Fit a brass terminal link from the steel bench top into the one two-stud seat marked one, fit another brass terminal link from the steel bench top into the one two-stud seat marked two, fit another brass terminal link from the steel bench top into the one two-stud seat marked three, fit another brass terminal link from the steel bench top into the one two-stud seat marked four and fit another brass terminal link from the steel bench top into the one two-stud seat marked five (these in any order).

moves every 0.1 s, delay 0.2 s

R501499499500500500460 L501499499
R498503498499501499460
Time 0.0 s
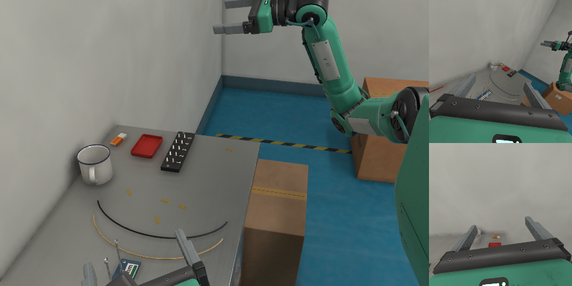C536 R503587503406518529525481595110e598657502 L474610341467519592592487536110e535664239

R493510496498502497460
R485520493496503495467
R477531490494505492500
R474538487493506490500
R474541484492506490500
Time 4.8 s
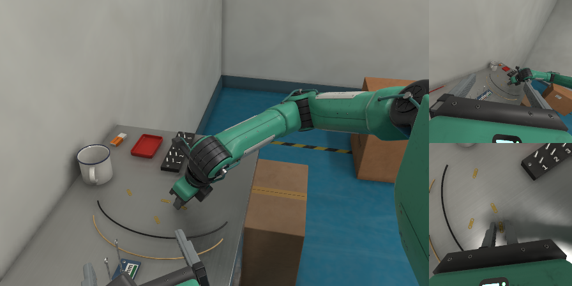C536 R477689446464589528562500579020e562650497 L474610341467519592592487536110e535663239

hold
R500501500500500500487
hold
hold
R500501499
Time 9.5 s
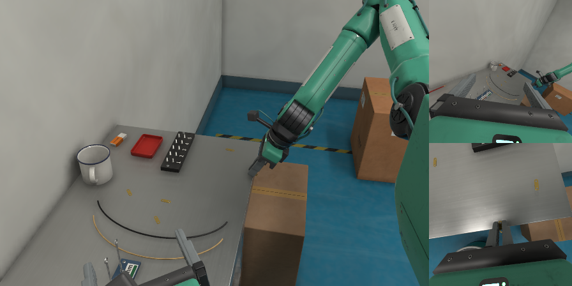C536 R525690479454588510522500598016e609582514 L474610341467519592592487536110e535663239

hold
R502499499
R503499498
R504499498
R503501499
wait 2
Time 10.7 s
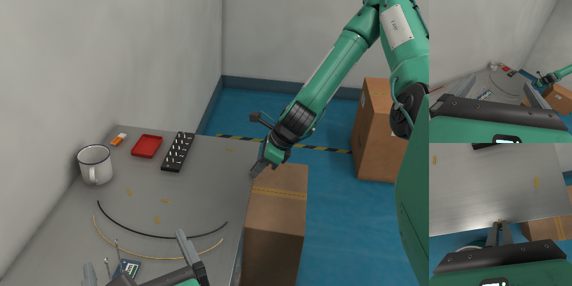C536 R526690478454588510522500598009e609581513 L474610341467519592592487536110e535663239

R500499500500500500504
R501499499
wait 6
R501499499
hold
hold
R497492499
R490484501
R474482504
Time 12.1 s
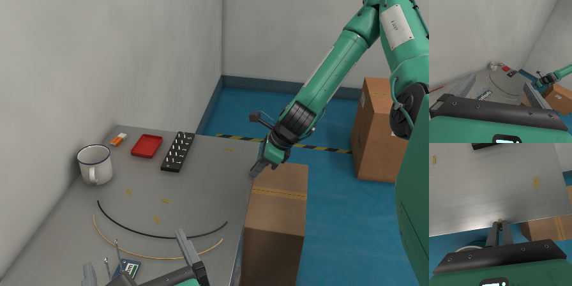C536 R526690478454588510522500598009e609581513 L474610341467519592592487536110e535663239

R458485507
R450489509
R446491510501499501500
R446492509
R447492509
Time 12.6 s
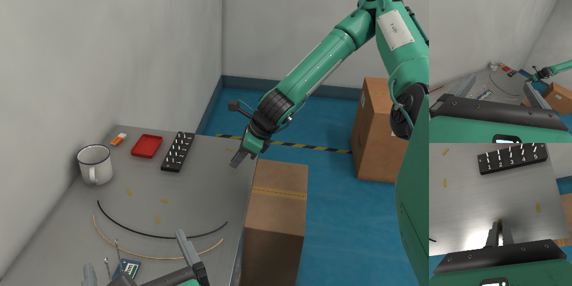C536 R510683481455589510522500598009e606589515 L474610341467519592592487536110e535663239

R447494509
R449496508
R454499507
R463501506
R475502504
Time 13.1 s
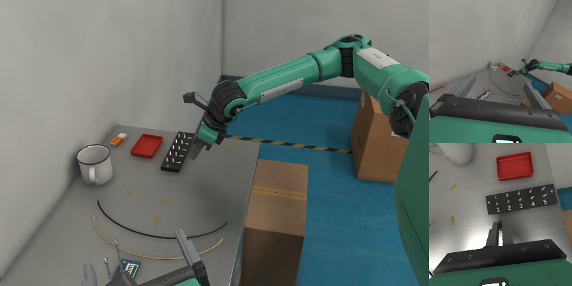C536 R481680486455589509521501598009e592622515 L474610341467519592592487536110e535663239

R485502502
R494501501
hold
hold
hold
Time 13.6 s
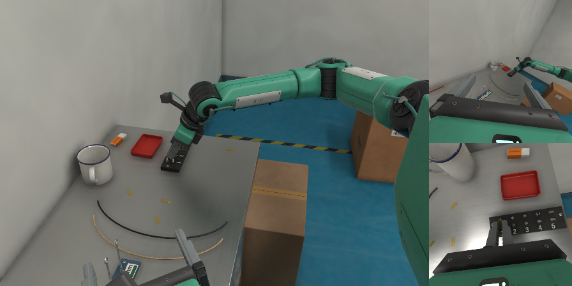C536 R468682489454588510521500598009e583634511 L474610341467519592592487536110e536663239

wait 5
R501498500
hold
hold
hold
R500499499
R499499499
R498500499
R499502499
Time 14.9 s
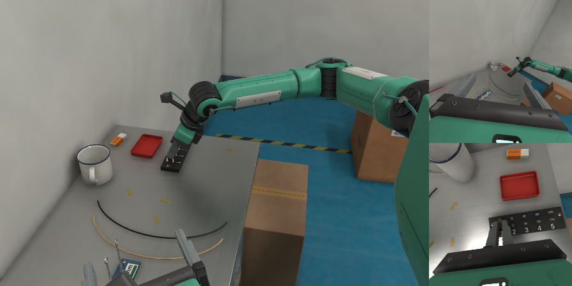C536 R468682489454588510521500598009e583634511 L474610341467519592592487536110e535663239

R501502499
R502502499
R501501499
R501502499
R501502499
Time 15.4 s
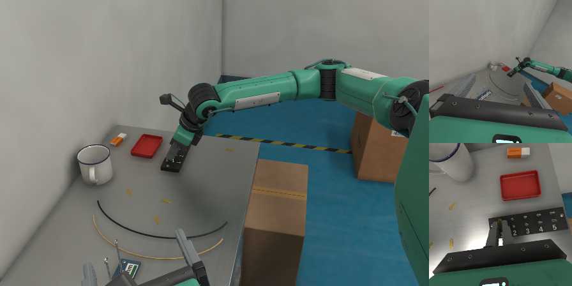C536 R468683489454588510521500598009e582634510 L474610341467519592592487536110e535663239

R501503500
R501504500500501500500
R501504500
R501502500 L501499499
hold
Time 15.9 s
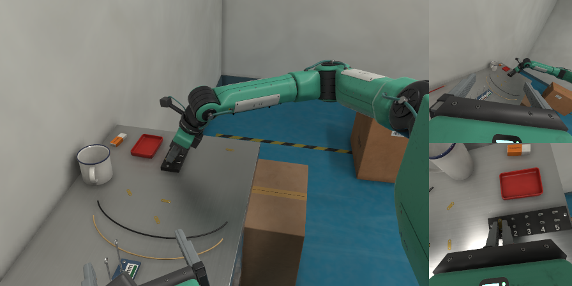C536 R467685489454588510522500598009e582635510 L474610341467519592592487536110e536663239

R501499500
hold
hold
R501499500500500500510
R501499500500500500507
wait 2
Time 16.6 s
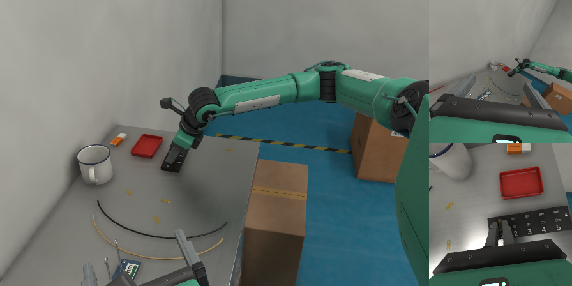C536 R467686489454588510522500598019e582635510 L474610341467519592592487536110e535663239

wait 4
R500499498
hold
hold
hold
R501491499500500500512
R501482496
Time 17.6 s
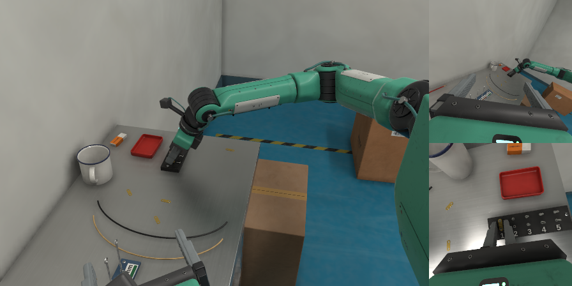C536 R467686489454588510522500598016e582636510 L474610341467519592592487536110e535663239

R500475482501501500500
R499476466500503500500
R499485454500504500500
R499495450500504499500
R499503450500504499500
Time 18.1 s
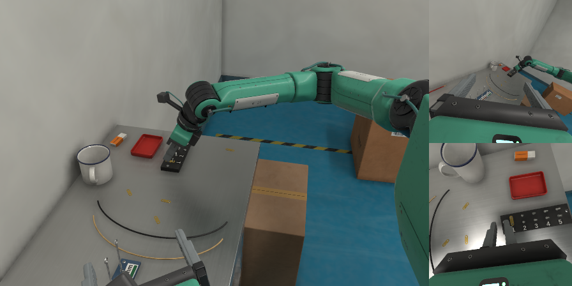C536 R467677479454588511525500597027e579636509 L474610341467519592592487536110e536663239

R498508453500504500500
R499514460500504500500
R500516471
R501515482500501500500
R501511491
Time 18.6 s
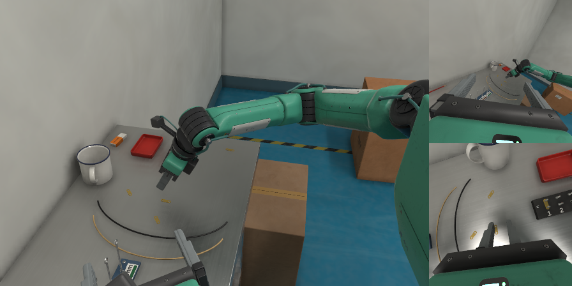C536 R466681455456589515532500595028e566648500 L474610341467519592592487536110e535663239

R501505497500501500500
hold
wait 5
R501499501
hold
hold
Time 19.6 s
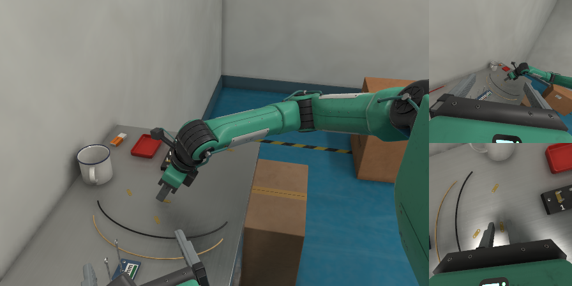C536 R466685451457589515533500594028e564652497 L474610340467519592592487536110e536663239

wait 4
R500503499500500500492
R500507499
R501508499
R501507499
R501505500
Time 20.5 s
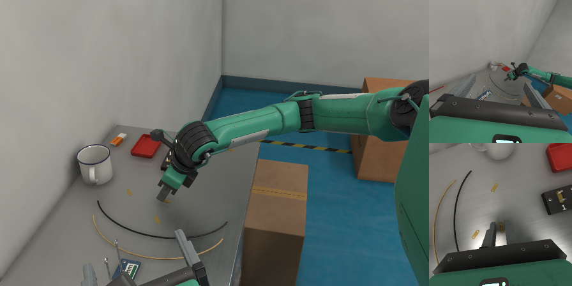C536 R465687452457589515533500594020e564652497 L474610341467519592592487536110e536663239

R501504500
hold
R501501499
R501501499499500500488
hold
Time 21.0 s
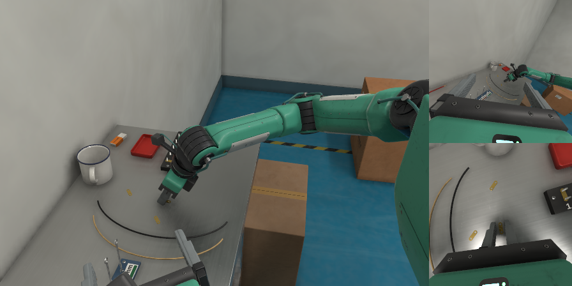C536 R466690452457589516533500594020e565653496 L474610340467519592592487536110e536663239

hold
R501501499500500499497
hold
R501501500500500500500
hold
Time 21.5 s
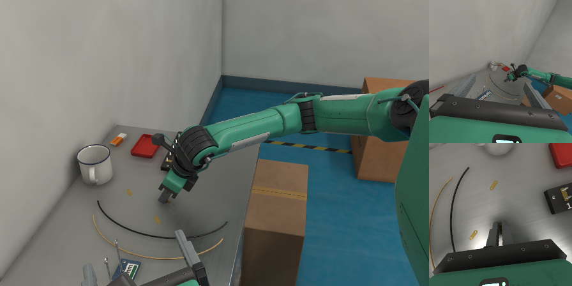C536 R466690452457589515533500594008e565653496 L474610340467519592592487536110e536663239

hold
hold
R507501503
R514502507500499500500
R524502514500498500500
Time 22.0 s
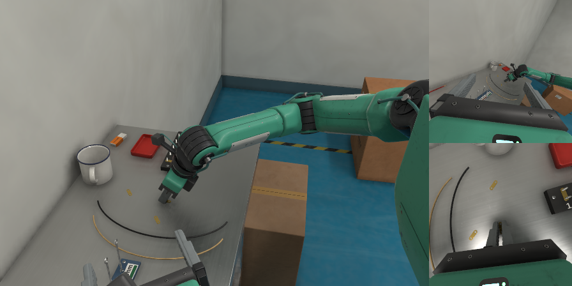C536 R466690452457589515533500594008e565653496 L474610340467519592592487536110e536663239

R533502519500498500500
R538502522500498500500
R540502523500498500500
R540502523500498500500
R540502522500498500500
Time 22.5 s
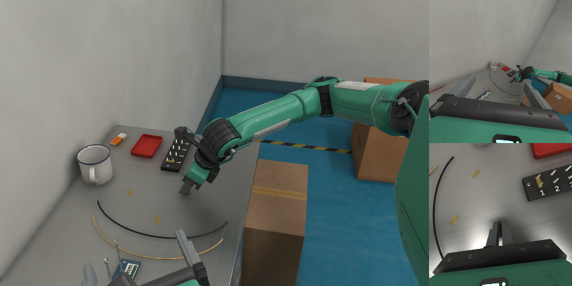C536 R481690461455588514530500595008e579645506 L474610340467519592592487536110e536663239

R540502522500497499500
R540502522499497499500
R541502521
R541503520500498500500
R540503516500498500500e513438497
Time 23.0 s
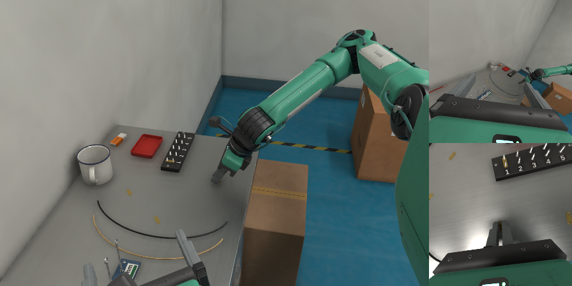C536 R501689473454588512526500597008e598616516 L474610340467519592592487536110e536663239

R538503513499498499500
R533503508
R527503504500499499500
R519503501
R513503499
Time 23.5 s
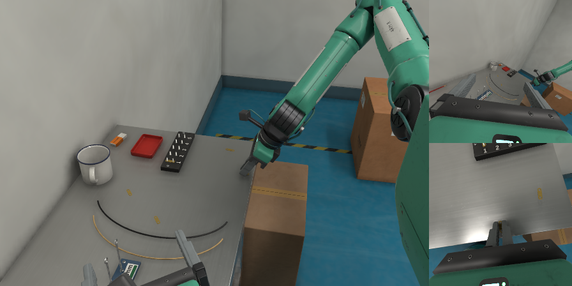C536 R520689479453588511522500597008e605583514 L474610340467519592592487536110e535663239

hold
R502503499
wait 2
R501501500
R501500500
R500499499
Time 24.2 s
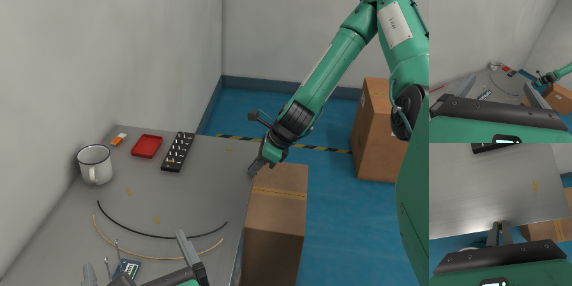C536 R525689479453588511522499598008e606579513 L474610340467519592592487536110e535663239

hold
hold
hold
hold
hold
hold
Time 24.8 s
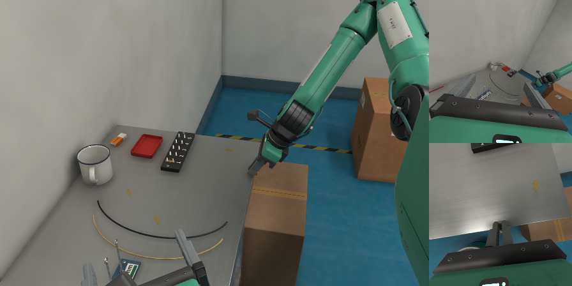C536 R525689479454588511522500598008e606579513 L474610341467519592592487536110e535663239

hold
hold
R501500499
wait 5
R501500499500500500506
hold
hold
hold
R502499499
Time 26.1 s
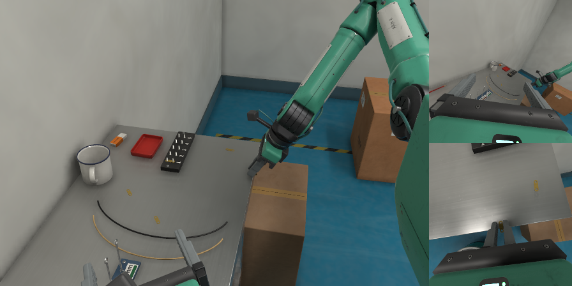C536 R524689479454588511522500598014e606579513 L474610341467519592592487536110e535663239

R504499499
R505500499
hold
R502501499
hold
R501499499500500500493
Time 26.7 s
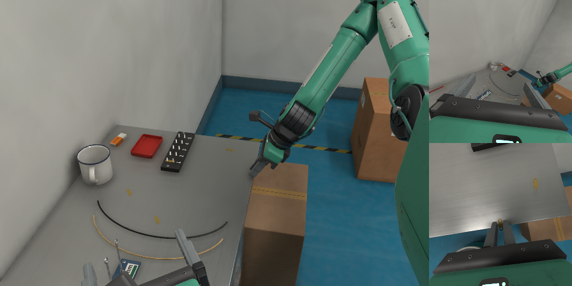C536 R526690479454588511522500598014e607579513 L474610341467519592592487536110e535663239

R501499499
hold
hold
R501499499500500500497
R501499499500500500504
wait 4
R497491501
R490484503
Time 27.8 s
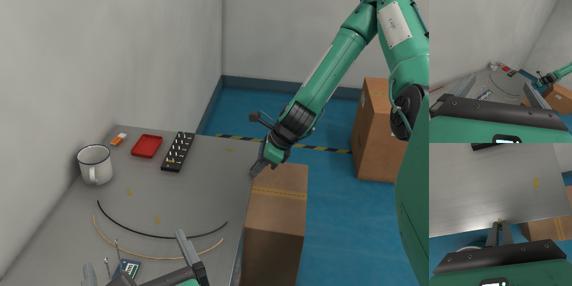C536 R526690479454588510522500598009e607579513 L474610341467519592592487536110e535663239

R474483507
R459486512e487513504
R451490515
R449492515500500501500
R448492516
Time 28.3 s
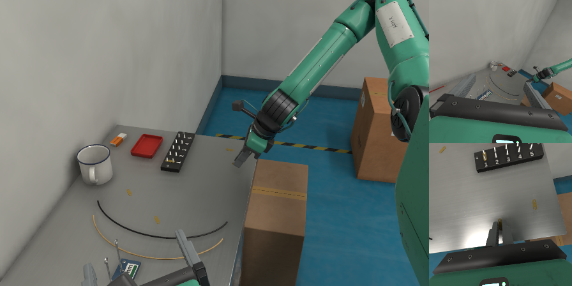C536 R512683483454588511522500598009e604579513 L474610340467519592592487536110e535663239

R448493516501500501500
R449494516
R451496515
R456499513
R464502509
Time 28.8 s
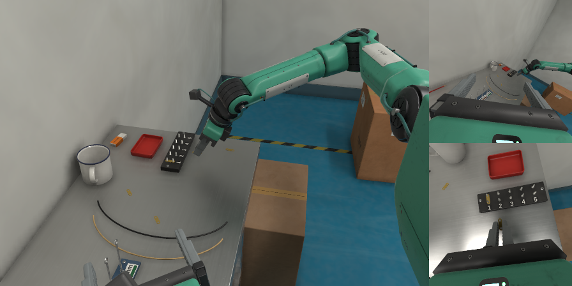C536 R484681492454588510522501598009e598615516 L474610341467519592592487536110e535663239

R475503506
R485502504 L502499499
R494501502501500501500
R498499500
hold
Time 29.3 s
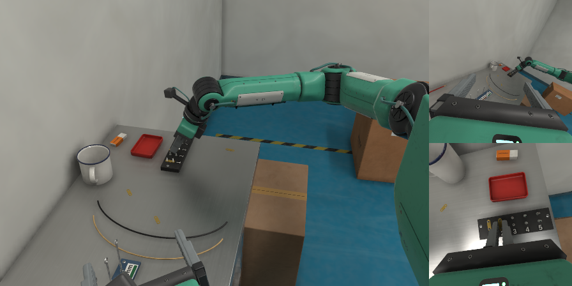C536 R470682496454588510522500598009e586638510 L474610341467519592592487536110e535663239

hold
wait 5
R502500499
R502501499500499500500
R501501499
R501501499
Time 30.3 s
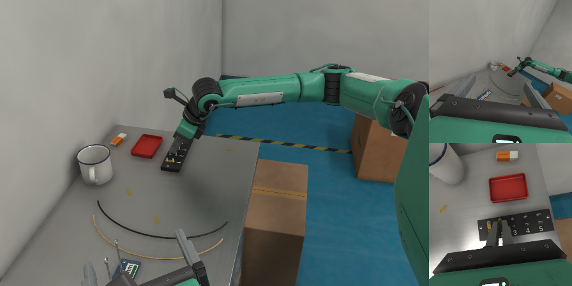C536 R469683496454588510522500598009e586638510 L474610341467519592592487536110e535663239

R501502499
R501502499
R501503499
R501503499
R501503499
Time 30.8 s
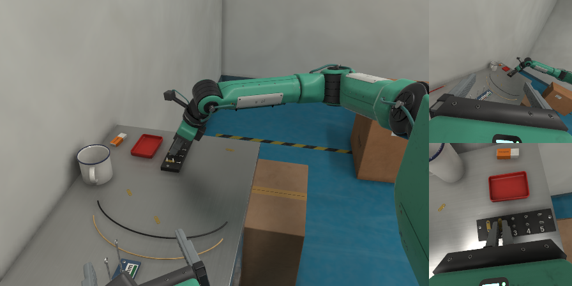C536 R469684496454588510521500598009e586638510 L474610341467519592592487536110e535663239

R501502499
R501501499
hold
hold
R501499499500500500510
R501499499500500500507
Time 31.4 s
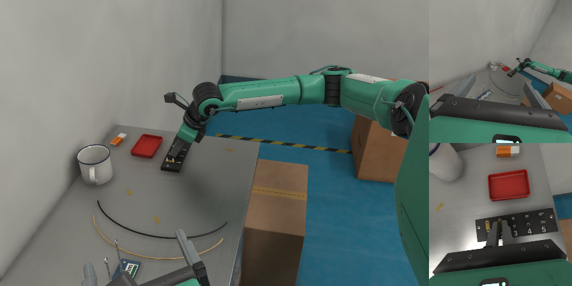C536 R469686496454588510521500598009e586639509 L474610341467519592592487536110e535663239

hold
hold
hold
hold
R501490499500500500513
R500480496500501500500 L501499499
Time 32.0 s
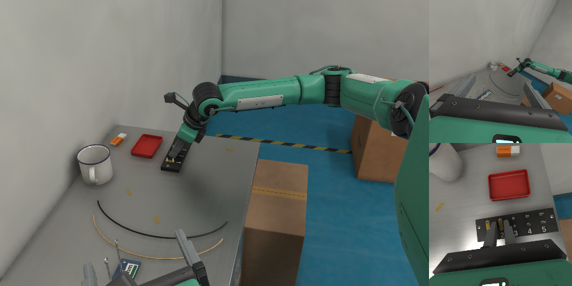C536 R469686496454588510521500598016e586639509 L474610341467519592592487536110e535663239

R498475482500508500500
R497477466500516500500
R495484453500520500500
R495493450500521499500
R495498449500521499500
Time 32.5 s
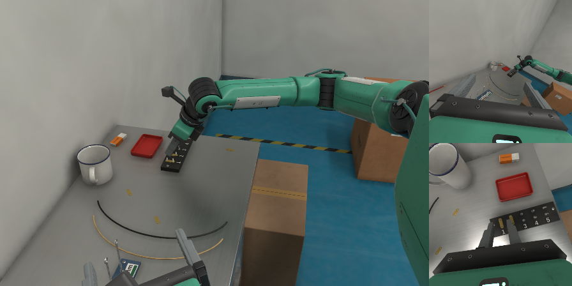C536 R468677486456588517536500593029e581641508 L474610341467519592592487536110e535663239

R495499449500521499500
R495500447500521499500e454514469
R496501447500520500500e454498475
R496504449500520500500e455492476
R496508452500520499500e457492474
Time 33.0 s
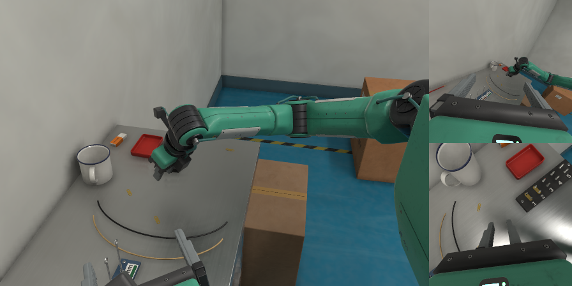C536 R465676458467589532569500572029e559654493 L474610341467519592592487536110e535663239

R497513461499518499500e465492476
R499516470499514499500e475494481
R500515482499509500500e485496488
R500511491500504500500e492498494
R501506497500502500500e497499498
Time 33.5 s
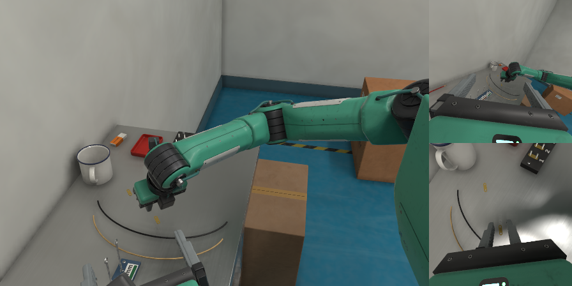C536 R463683437479589541588500547029e539650481 L474610340467519592592487536110e536663239

hold
hold
hold
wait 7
R501504500500500500492
R501508500e499497501
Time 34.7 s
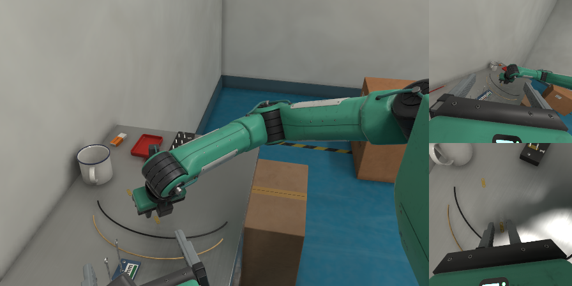C536 R463685436480589541590500544029e538649479 L474610340467519592592487536110e536663239

R501508500e498494503
R501506500e498494502
R501505500e498495501
R501504500e498495501
Re498497501
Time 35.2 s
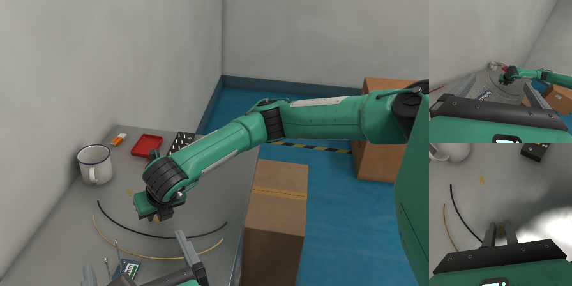C536 R463689436480589541590500544021e537648481 L474610340467519592592487536110e535663239

hold
hold
R501502500499500500487
hold
hold
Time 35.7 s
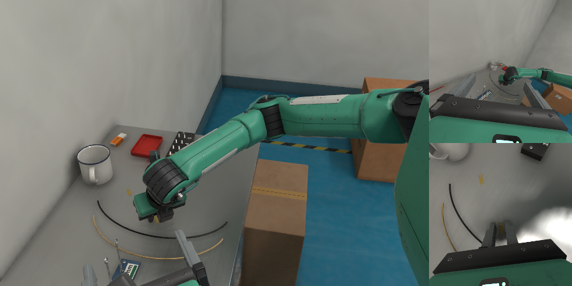C536 R463689436480589542590500544021e537646481 L474610340467519592592487536110e535663239

R500502500500500500497
R501502500
hold
hold
hold
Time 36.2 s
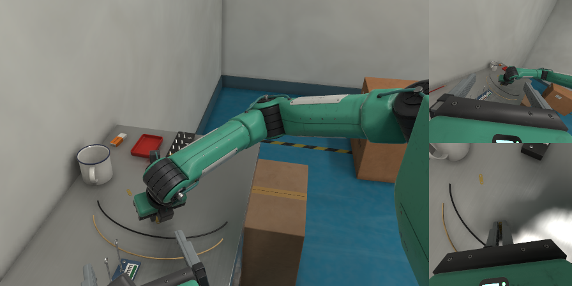C536 R463689436479589541590500544008e537646481 L474610340467519592592487536110e535663239

R507502505500498500500e503493507
R514502511500495500500e510486517
R523502520500490500500e522485527
R530502525500487500500
R534502529500485500500
R535502530500484500500
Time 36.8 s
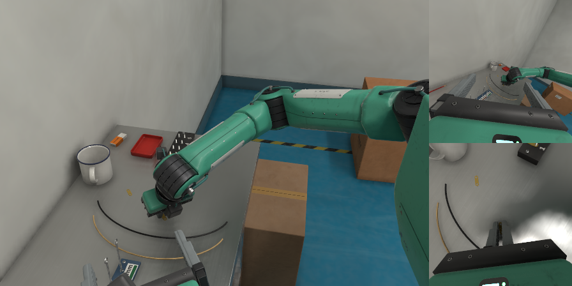C536 R468689440476589540586500551008e542641488 L474610340467519592592487536110e535663239

R535502530500484500500
R536502529500485500500
R536502529500485500500
R535502529500484500500
R535502529500484500500
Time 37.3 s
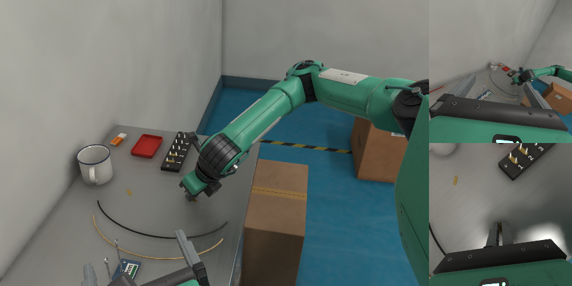C536 R485689455465588532569500573008e566631506 L474610340467519592592487536110e535663239

R536502529500485500500
R536502527500485500500
R536502526500484500500
R537502524500485500500
R537502519499486500500
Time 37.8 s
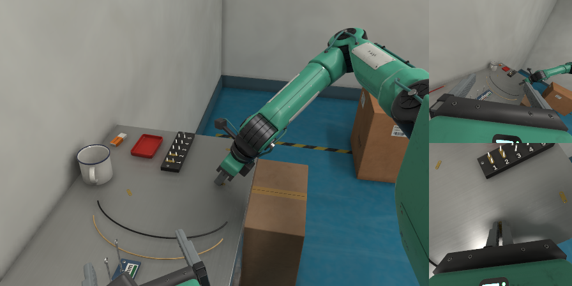C536 R504689471457588522545500589008e594612516 L474610341467519592592487536110e535663239

R532502512499489500500
R527501506500491500500
R520501501
R513501499e507496498
R507501499
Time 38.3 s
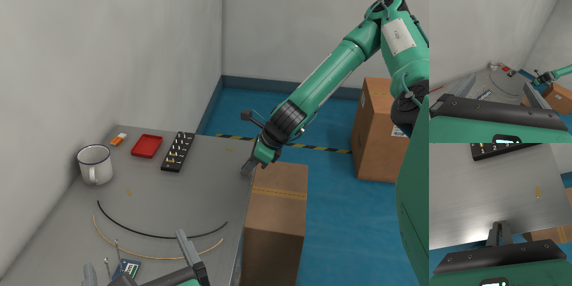C536 R521690480453587512524500597008e614592515 L474610341467519592592487536110e535663239

hold
hold
hold
hold
R501500499
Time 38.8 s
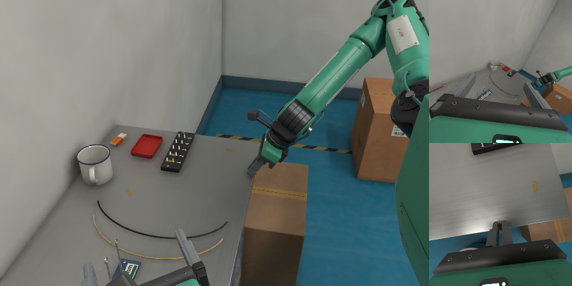C536 R524690479453587511522500597008e616591514 L474610341467519592592487536110e535663239

hold
hold
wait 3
R500500500500500500506
hold
hold
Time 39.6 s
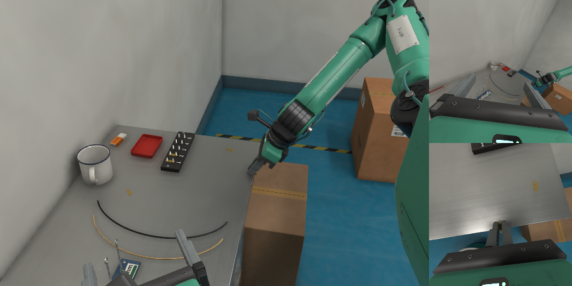C536 R524690479453588511522500597008e616591514 L474610341467519592592487536110e535663239

hold
R502500500
R505499499
R506500499
R505501499
hold
